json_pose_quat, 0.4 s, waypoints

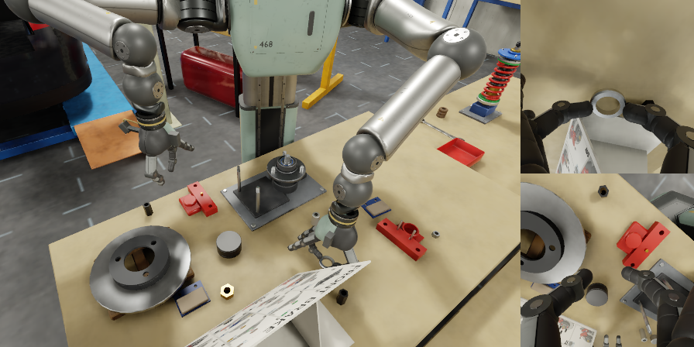R 371 -343 191, -1 -1 -100, -91 41 1, 32, tips 0 -26 145, 23 103 129, 0 24 147, -23 101 131. L 589 32 47, 11 -10 -99, 74 67 1, 30, tips 0 25 129, 23 -90 138, 0 -22 130, -23 -90 139. Base. Camera 968 -192 707, -73 11 -67, 14 99 1
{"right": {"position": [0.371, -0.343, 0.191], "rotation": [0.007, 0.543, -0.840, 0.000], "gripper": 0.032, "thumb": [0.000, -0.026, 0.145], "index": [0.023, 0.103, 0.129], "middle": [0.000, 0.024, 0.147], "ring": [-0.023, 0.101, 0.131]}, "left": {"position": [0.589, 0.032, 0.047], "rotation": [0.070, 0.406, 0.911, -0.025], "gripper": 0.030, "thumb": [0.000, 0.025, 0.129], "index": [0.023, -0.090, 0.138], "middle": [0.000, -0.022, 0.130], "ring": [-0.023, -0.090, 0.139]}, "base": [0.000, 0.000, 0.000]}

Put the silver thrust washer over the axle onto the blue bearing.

{"right": {"index": [0.023, 0.102, 0.129], "ring": [-0.023, 0.104, 0.128]}, "left": {"position": [0.501, 0.022, 0.105], "rotation": [0.062, 0.538, 0.840, -0.036], "gripper": 0.015, "thumb": [0.000, 0.021, 0.128], "index": [0.023, -0.085, 0.142], "middle": [0.000, -0.017, 0.128], "ring": [-0.023, -0.093, 0.137]}}
